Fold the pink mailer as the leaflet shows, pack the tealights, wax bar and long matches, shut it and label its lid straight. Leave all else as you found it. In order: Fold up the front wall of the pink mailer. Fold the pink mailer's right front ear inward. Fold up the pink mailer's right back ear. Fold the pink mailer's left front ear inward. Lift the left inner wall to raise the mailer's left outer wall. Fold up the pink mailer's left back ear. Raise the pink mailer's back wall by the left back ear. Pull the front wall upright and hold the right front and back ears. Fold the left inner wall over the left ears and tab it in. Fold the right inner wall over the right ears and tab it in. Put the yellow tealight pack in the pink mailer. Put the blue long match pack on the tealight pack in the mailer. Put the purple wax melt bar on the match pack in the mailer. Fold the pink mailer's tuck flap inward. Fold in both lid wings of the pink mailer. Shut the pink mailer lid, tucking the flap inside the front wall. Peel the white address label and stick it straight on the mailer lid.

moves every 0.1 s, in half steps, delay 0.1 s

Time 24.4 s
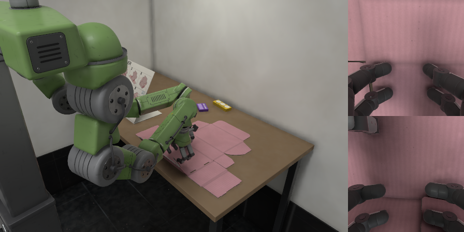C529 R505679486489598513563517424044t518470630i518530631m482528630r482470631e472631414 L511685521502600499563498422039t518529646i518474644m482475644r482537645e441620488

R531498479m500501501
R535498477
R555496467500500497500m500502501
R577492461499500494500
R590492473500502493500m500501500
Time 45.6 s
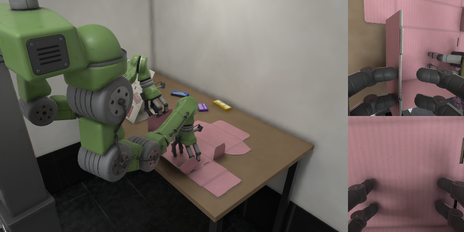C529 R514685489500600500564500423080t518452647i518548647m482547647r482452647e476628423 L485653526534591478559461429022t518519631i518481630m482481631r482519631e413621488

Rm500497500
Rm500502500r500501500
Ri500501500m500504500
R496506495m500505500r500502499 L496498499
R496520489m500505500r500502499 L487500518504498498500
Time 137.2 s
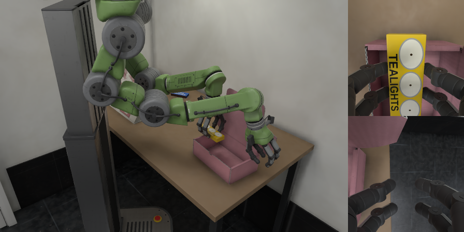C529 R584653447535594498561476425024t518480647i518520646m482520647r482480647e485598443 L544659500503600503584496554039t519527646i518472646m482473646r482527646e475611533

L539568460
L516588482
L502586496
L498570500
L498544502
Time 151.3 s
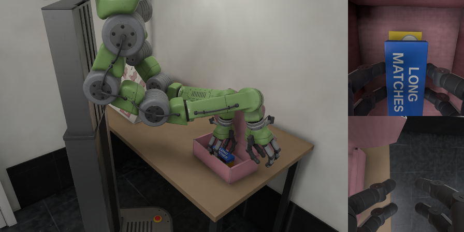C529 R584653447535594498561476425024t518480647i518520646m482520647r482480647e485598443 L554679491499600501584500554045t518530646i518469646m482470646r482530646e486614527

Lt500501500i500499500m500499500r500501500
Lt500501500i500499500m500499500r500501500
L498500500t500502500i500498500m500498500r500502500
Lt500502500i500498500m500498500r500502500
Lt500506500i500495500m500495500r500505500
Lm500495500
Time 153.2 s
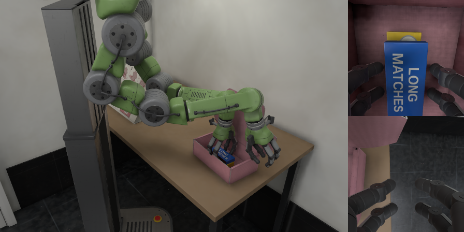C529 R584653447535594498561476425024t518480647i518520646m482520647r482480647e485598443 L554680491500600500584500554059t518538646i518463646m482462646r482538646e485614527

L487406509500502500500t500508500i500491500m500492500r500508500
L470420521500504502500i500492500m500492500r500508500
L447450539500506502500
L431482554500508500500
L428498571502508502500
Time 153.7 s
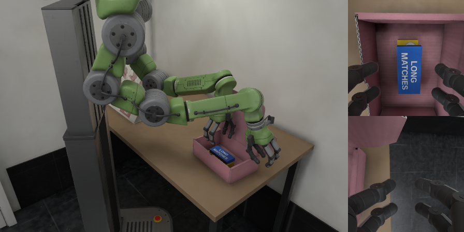C529 R584653447535594498561476425024t518480647i518520646m482520647r482480647e485598443 L548660495500600500585500552074t518545646i518455646m482455646r482545646e480612530

L435500580502510502500
L448502587500510502500
L456504590500510502500
L458504594502508500500
L462504594502508500500
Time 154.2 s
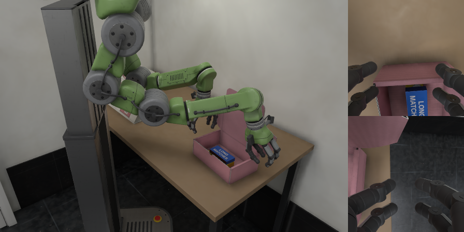C529 R584653447535594498561476425024t518480647i518520646m482520647r482480647e485598443 L532660517500600499590501544075t518546646i518454646m482454646r482546646e460612540

L477506596502510502500
L497508599502510502500
L519508597502510500500
L534510593502510500500
L540510591504510500500
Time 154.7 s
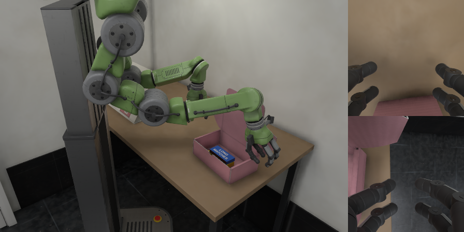C529 R584653447535594498561476425024t518480647i518520646m482520647r482480647e485598443 L529661543500600499593501536075t518546646i518454646m482454646r482546646e453611539

L540510593504510500500
L535508595502508500500
L527508598502508500500
L519508599502510498500
L513508599502510498500
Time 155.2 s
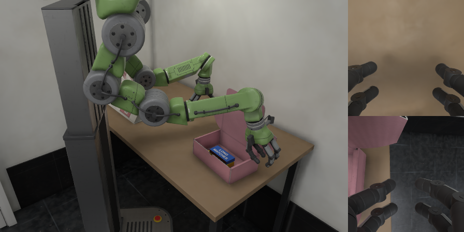C529 R584653447535594498561476425024t518480647i518520646m482520647r482480647e485598443 L539664568499600499596501528075t518546646i518454646m482454646r482546646e468611542

L509508600502510500500
L507508600502510500500
L507508602502508500500
L507510600502508500500
L509508600502510500500
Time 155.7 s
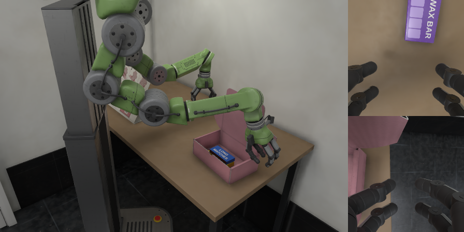C529 R584653447535594498561476425024t518480647i518520646m482520647r482480647e485598443 L542667595499600499598501520075t518546646i518454646m482454646r482546646e479609552

L508508594502510500500
L503504558
hold
L498496498
hold
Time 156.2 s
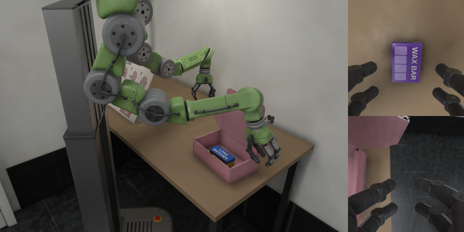C529 R584653448535594498561476425024t518480647i518520646m482520647r482480647e485598443 L544669614499600499599501514075t518546646i518454646m482454646r482546646e487606563

hold
hold
L500500498
hold
hold
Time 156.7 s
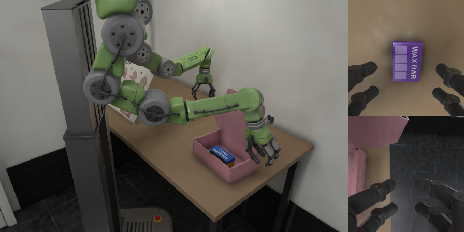C529 R584653448535594498561476425024t518480647i518520646m482520647r482480647e485598443 L544669614499600500599501514075t518546646i518454646m482454646r482546646e487606562

hold
L498524498502500498500
L498550500
L498562500
L498558500t500497500i500503500m500503500r500497500
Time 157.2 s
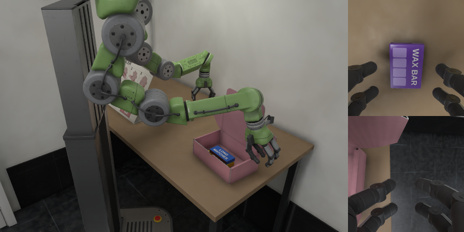C529 R584653447535594498561476425024t518480647i518520646m482520647r482480647e485598443 L544676614500600500599500514075t518546646i518454646m482454646r482546646e486608562

L498544498500500498500t500495500i500505500m500505500r500495500
L498526498t500495500i500505500m500505500r500495500
L498510498t500495500i500505500m500505500r500495500
Lt500495500i500505500m500505500r500495500
Lt500495500i500505500m500505500r500495500
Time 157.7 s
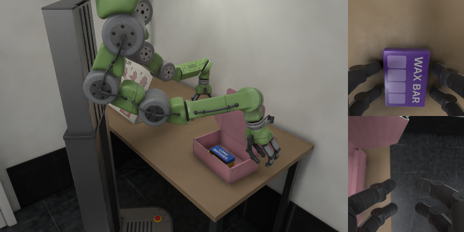C529 R584653448535594498561476425024t518480647i518520646m482520647r482480647e485598443 L544685614501600500599499514064t518540646i518460646m482460646r482540646e487610563

L498500498t500495500i500505500m500505500r500495500
Lt500495500i500505500m500505500r500495500
Lt500495500i500505500m500505500r500495500
Lt500501500i500500501m500501500r500495500
L498496498t500498500i500503500m500503500r500497500
L498490498t500494499i500509499m500509499r500492499
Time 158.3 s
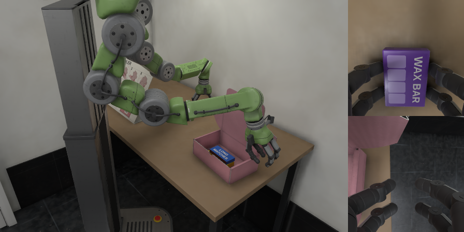C529 R584653448535594498561476425024t518480647i518520646m482520647r482480647e485598443 L544685614501600500599499514054t518535647i518464647m482465647r482534647e487610563

L498480498t500490498i500514497m500514497r500487497
L498458500t500490498i500515497m500515497r500486497
L498442500i500514497m500514497r500486497
L498458498
hold
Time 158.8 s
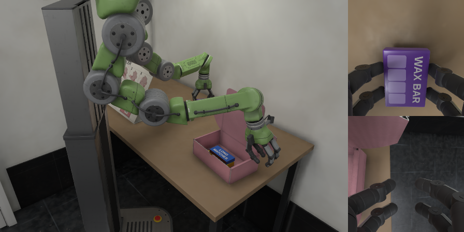C529 R584653448535594498561476425024t518480647i518520646m482520647r482480647e485598443 L544676614501600500599499514051t518533647i518466647m482466646r482533646e486609562

hold
hold
L502490458500496500500
L502482415500494500500
L501480398500492500500
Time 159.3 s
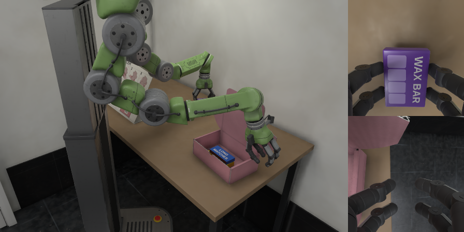C529 R584653448535594498561476425024t518480647i518520646m482520647r482480647e485598443 L545674608501600500599499516051t518533647i518466647m482466646r482533646e485609560

L503478397500490500500
L503480399500490500500
L503482401498490500500
L503482401498492500500
L501480401498492500500
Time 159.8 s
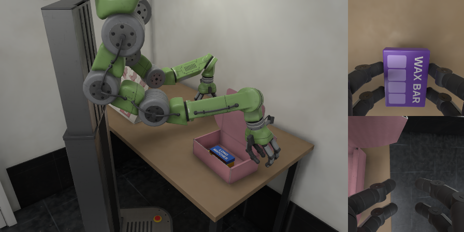C529 R584653447535594498561476425024t518480647i518520646m482520647r482480647e485598443 L546669580501600501597499524051t518533647i518466647m482466646r482533646e476611548

L489480403498490500500
L475480404498490500500
L460482409498492500500
L446480416498492500500
L441480421498490500500
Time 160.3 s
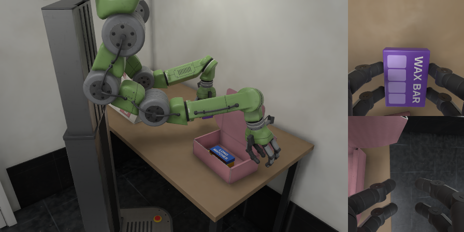C529 R584653447535594498561476425024t518480647i518520646m482520647r482480647e485598443 L540664555501600501595499532051t518533647i518466647m482466646r482533646e466612541

L441482421498490500500
L450484416498490502500
L466486411498492502500
L494490408498492500500
L520494406498490500500
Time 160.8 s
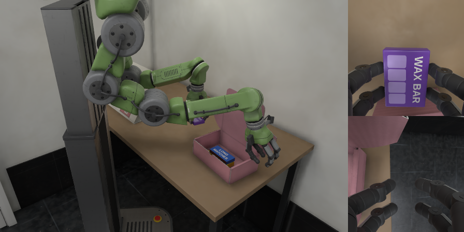C529 R584653447535594498561476425024t518480647i518520646m482520647r482480647e485598443 L528660531501600501592499540051t518533647i518466647m482466646r482533646e452611541

L536496406498490500500
L540498406498490500500
L544498410498492500500
L550498413498492500500
L561500420498490500500
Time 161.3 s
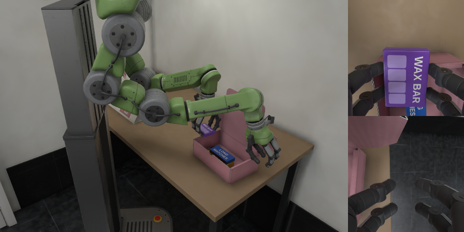C529 R584653447535594498561476425024t518480647i518520646m482520647r482480647e485598443 L538659507500600501588499548051t518533647i518466647m482466646r482533646e467613537

L566508430498490498500
L561530444498492498500
L547554462
L526562482498498498500
L510558495
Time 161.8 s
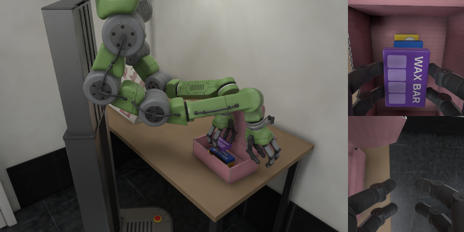C529 R584654447535594498561476425024t518480647i518520646m482520647r482480647e485598443 L553668491500600501585500553051t518533647i518466647m482466646r482533646e484613527

L500540502
L498520502t500493498i500510498m500510498r500490498
L500506502t500498500i500503500m500503500r500496500
Lt500501500i500499500m500499500r500501500
Lt500501500i500499500m500499500r500501500
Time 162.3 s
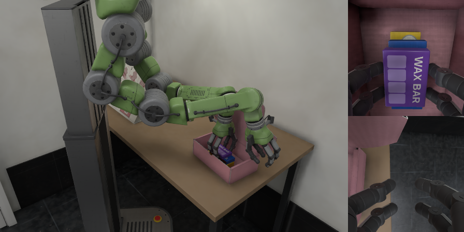C529 R584653447535594498561476425024t518480647i518520646m482520647r482480647e485598443 L553675491500600500584500554053t518534647i518465647m482465647r482534647e485614527

Lt500502500i500498500m500499500r500502500
Lt500503500i500498500m500498500r500503500
Lt500506500i500495500m500495500r500506500
Lm500494500
Lm500496500
hold
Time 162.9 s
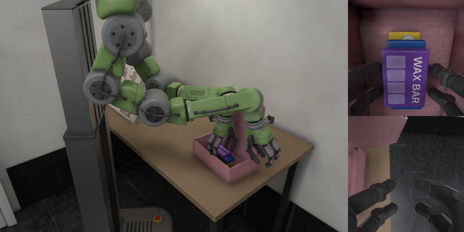C529 R584653447535594498561476425024t518480647i518520646m482520647r482480647e485598443 L553675491501600500584500554064t518540647i518460647m482459647r482540647e485614527

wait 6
L496498502
hold
hold
hold
R498478500 L498460500
R498456500 L498420500t500497500i500503500m500503500r500497500
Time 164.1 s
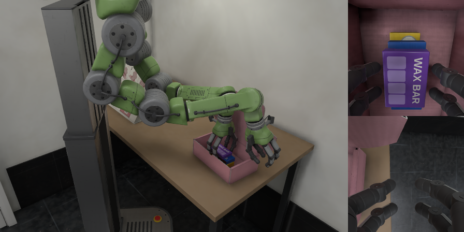C529 R584653447535594498561476425024t518480647i518520646m482520647r482480647e485598443 L553675491501600500584500554066t518541647i518459647m482459647r482541647e484615527

R498446500 L490404497t500492500i500508500m500508500r500492500
R498448502 L483400491t500488500i500512500m500512500r500488500
R498448502 L481398490t500488500i500512500m500512500r500488500
R498448502 L481398490t500488500i500512500m500512500r500488500
R498450500 L483398489t500489500i500512500m500512500r500488500
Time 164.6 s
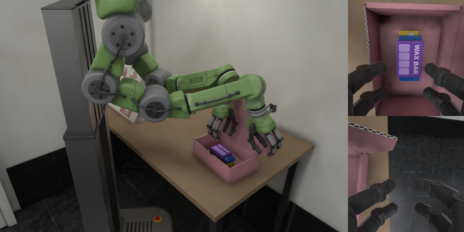C529 R584641447535594498561476425024t518480647i518520646m482520647r482480647e486594443 L551651490501600500584499554045t518530647i518469647m482469647r482531647e485609526

R498454500 L483406489t500494499i500509498m500508498r500492498
R498470500 L487440493t500499500i500502500m500501500r500498500
L494478499t500499500i500502500m500502500r500498500
Lt500491497i500512496m500512496r500488496e498472500
Lt500499500i500501500m500501500r500499500
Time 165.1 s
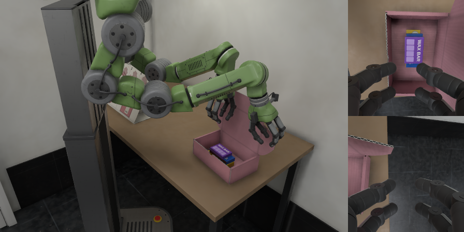C529 R584631447535594498561476425024t518480647i518520646m482520647r482480647e487591443 L548632488501600500584499554025t518521646i518479646m482478646r482521646e486598525

Lt500497499i500504499m500504499r500496499
Lt500504502i500495502m500496502r500505502
R496498502
hold
hold
